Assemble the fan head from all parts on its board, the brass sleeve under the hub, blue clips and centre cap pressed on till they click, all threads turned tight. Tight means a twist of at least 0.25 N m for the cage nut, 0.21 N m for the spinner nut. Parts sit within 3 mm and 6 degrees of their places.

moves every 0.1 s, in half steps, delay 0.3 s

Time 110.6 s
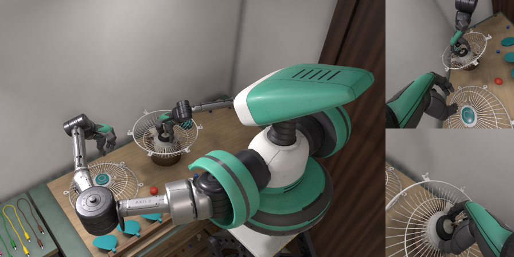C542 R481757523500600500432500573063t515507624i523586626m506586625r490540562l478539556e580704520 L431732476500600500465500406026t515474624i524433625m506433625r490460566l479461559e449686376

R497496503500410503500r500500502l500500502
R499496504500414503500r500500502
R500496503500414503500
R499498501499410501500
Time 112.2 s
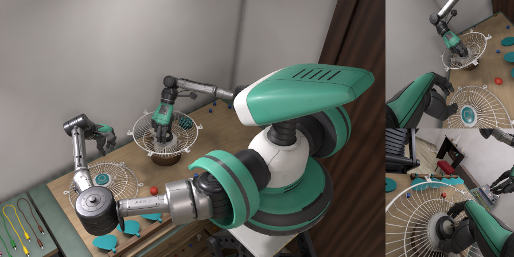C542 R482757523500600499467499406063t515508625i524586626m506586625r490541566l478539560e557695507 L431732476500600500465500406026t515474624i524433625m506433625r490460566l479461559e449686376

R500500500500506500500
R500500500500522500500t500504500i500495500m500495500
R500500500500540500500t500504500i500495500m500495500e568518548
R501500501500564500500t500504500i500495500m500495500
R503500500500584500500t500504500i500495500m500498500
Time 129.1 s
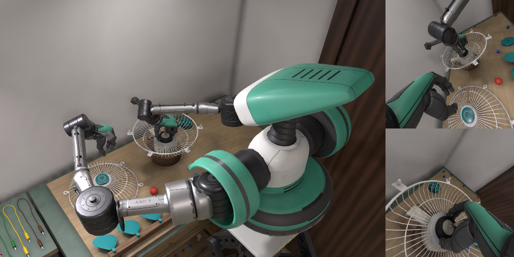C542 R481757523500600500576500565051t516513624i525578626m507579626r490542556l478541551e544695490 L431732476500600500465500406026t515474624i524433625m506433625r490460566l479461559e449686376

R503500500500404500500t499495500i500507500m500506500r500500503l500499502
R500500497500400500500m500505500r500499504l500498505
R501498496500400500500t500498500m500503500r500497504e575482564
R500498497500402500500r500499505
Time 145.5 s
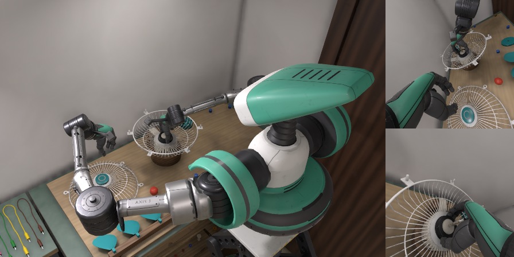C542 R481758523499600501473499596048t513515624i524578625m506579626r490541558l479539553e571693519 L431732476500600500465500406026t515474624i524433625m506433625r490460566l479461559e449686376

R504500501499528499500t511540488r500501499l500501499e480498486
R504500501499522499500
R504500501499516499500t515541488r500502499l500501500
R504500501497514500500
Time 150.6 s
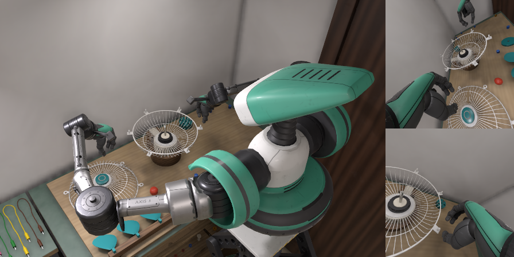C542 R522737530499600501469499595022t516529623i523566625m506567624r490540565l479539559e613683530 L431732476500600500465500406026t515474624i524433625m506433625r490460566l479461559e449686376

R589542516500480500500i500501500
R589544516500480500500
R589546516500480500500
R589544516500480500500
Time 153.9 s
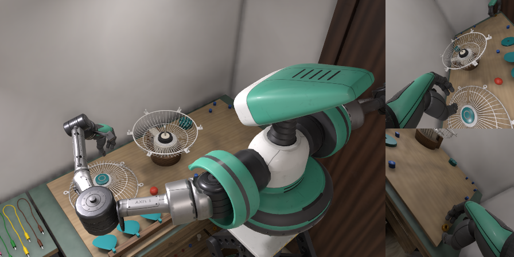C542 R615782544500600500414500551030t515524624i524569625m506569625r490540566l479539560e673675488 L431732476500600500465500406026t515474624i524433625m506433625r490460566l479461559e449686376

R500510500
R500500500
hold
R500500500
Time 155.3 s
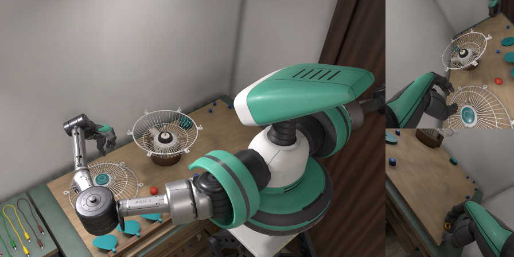C542 R615784544500600500414500551022t515528624i524565625m506565625r490540566l479539560e673676488 L431732476500600500465500406026t515474624i524433625m506433625r490460566l479461559e449686376

Rt500504500i500494500m500495500
Rt500504500i500494500m500494500
Rt500501499i499498499m500499499
Rt501508497i499497498m500497498r500500499l500500499
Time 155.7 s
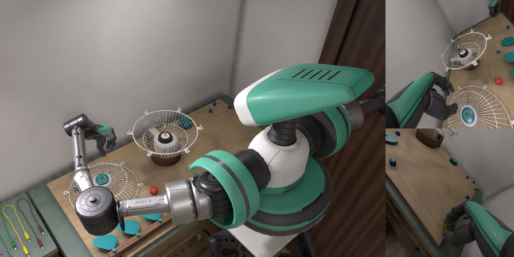C542 R615784544500600500414500551012t515532624i524559626m506559626r490540566l479539560e673676488 L431732476500600500465500406026t515474624i524433625m506433625r490460566l479461559e449686376

Rt502515495i498494497m499495496r500500497l500500497
Rt502518494i498492497m499493496l501500497
Rt502516495r500500497
R493488499m500493497r500500497l501501497
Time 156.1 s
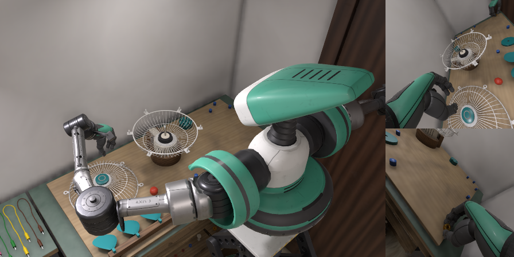C542 R615784544500600500414500551010t515532624i524557625m506558625r490540566l479539559e673676488 L431732476500600500465500406026t515474624i524433625m506433625r490460566l479461559e449686376

R482474496t501515495i498491497
R462462493r500500497
R438456489r500500497l500500498e483462525
R419454484e482470527
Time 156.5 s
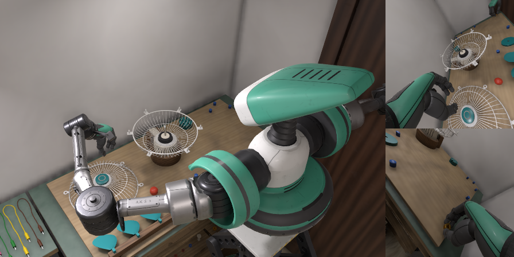C542 R614782544500600500414500551008t515534624i524557625m506557625r491540562l479540556e673675488 L431732476500600500465500406026t515474624i524433625m506433625r490460566l479461559e449686376

R414454484r499501497l500500498e487484521
R412452486
R414448487
R414450487r500501499l500501499
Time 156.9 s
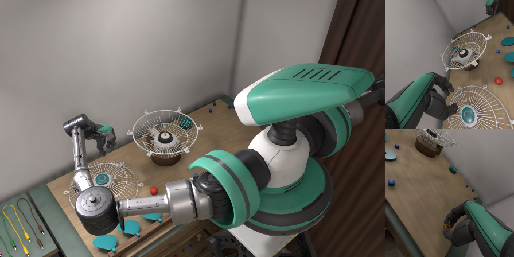C542 R600773541500600500413500550008t515534624i523557626m506557625r491540559l479540553e670668492 L431732476500600500465500406026t515474624i524433625m506433625r490460566l479461559e449686376

R412450486
R411450484
R412450486r500501499l500501499
R412450486
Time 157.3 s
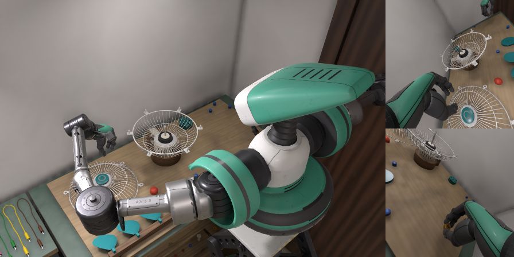C542 R581763538500600500414500551008t515534624i523557626m506557625r490541557l478541552e669671495 L431732476500600500465500406026t515474624i524433625m506433625r490460566l479461559e449685376

R414450484
R414450484
R412450486
R412452486
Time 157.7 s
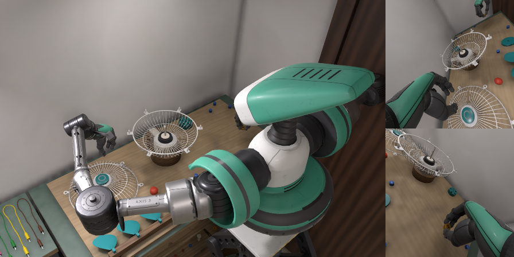C542 R562752535500600500414500551008t515534624i523557626m506557625r490542556l478542551e663676504 L431732476500600500465500406026t515474624i524433625m506433625r490460566l479461559e449685376

R411452484
R409454486501498501500
R408460484
R405468484
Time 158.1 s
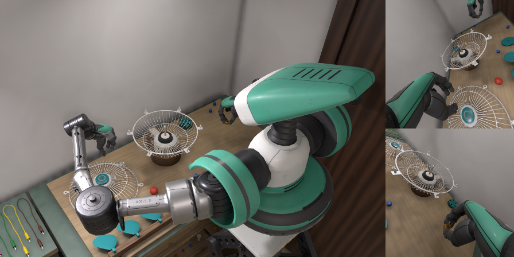C542 R543742533500600500414500551008t515534624i523557626m506557625r490542556l478542551e651683515 L431732476500600500465500406026t515474624i524433625m506433625r490460566l479461559e449685376

R402478484e397516535
R401488483e395510528
R401494483
R398496483
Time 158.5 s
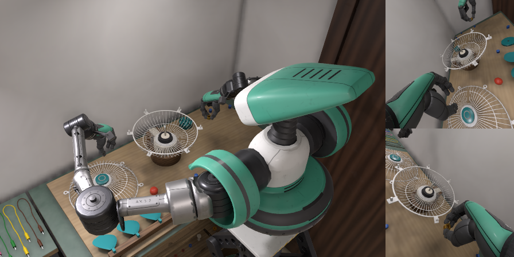C542 R523734529500600500414500550008t515534624i523557626m506557625r490542556l478542551e632689524 L431732476500600500465500406026t515474624i524433625m506433625r490460566l479461559e449685376

R398500483
R402500484
R405498484
R422504487
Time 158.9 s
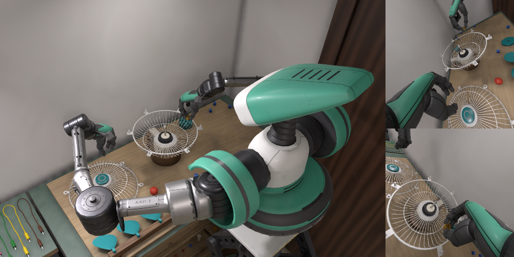C542 R501733526500600500414500550008t515534624i523557626m506557625r490542556l478542551e610691529 L431732476500600500465500406026t515474624i524433625m506433625r490460566l479461559e449686376

R449514492
R477516497
R494508500
hold
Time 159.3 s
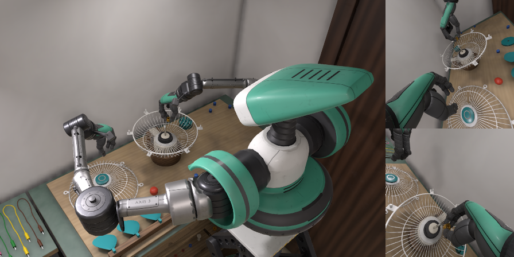C542 R483734523500600500414500550008t515534624i523557626m506557625r490542556l478542551e589693526 L431732476500600500465500406026t515474624i524433625m506433625r490460566l479461559e449686376

Rt500515495r500501500
hold
R500502500
R499506501
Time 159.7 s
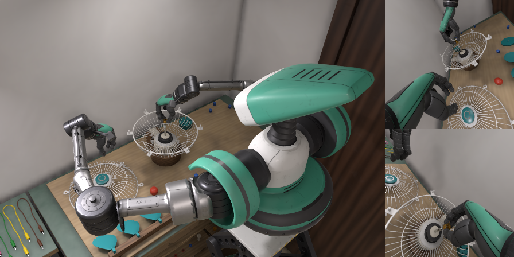C542 R481735523499600501414499550008t515534624i523557626m506557625r490542556l478542551e587694526 L431732476500600500465500406026t515474624i524433625m506433625r490460566l479461559e449686376

R499510501
R497512500
R499512499e497496500
R500510500e497496500
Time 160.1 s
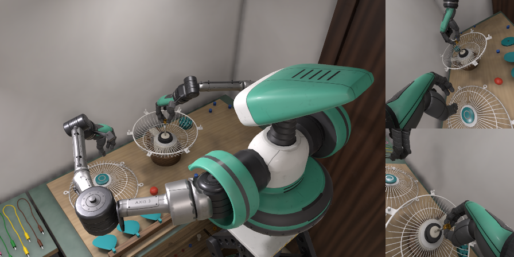C542 R481736523499600501414499550008t513534624i523557625m506558625r490543556l478542551e587694525 L431732476500600500465500406026t515474624i524433625m506433625r490460566l479461559e449686376

R501508501
R500510500t502514495m500493497
R500512500
R500512500
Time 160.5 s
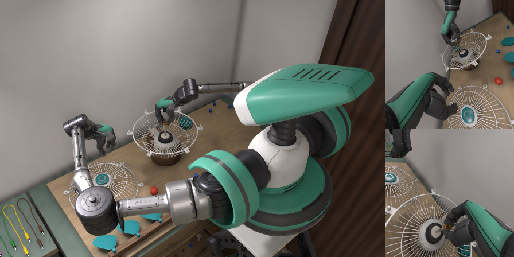C542 R481739523499600501414499550008t513534624i523557625m506558625r490543556l478542551e586694525 L431732476500600500465500406026t515474624i524433625m506433625r490460566l479461559e449686376

R500510500
R500510500
R500512500
R500512500
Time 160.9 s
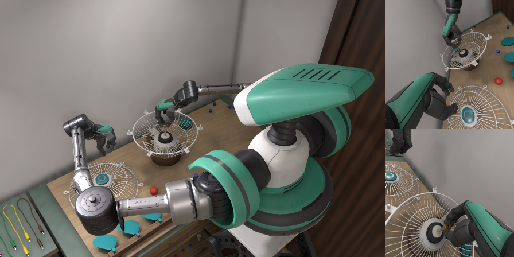C542 R481741523499600501414499550008t514534623i523557625m506558625r490543556l478542551e587695525 L431732476500600500465500406026t515474624i524433625m506433625r490460566l479461559e449686376

R500510500
R501510501
R501510501t503515495
R500510500
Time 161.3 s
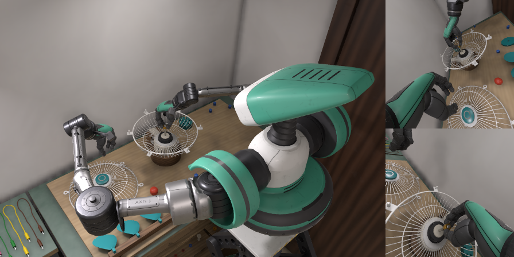C542 R481744523499600501414499550008t514534623i523556625m506558625r490543556l478542551e587696525 L431732476500600500465500406026t515474624i524433625m506433625r490460566l479461559e449686376

R500512500
R500512500
R500510500
R500510500
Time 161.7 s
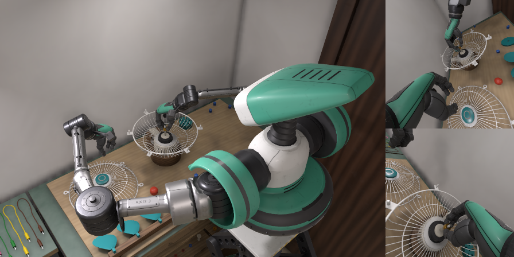C542 R481746523499600501414499550008t514534623i523557625m506557625r490543556l478542551e587697525 L431732476500600500465500406026t515474624i524433625m506433625r490460566l479461559e449686376

R500510500
R500510500
R500510500
R500512503
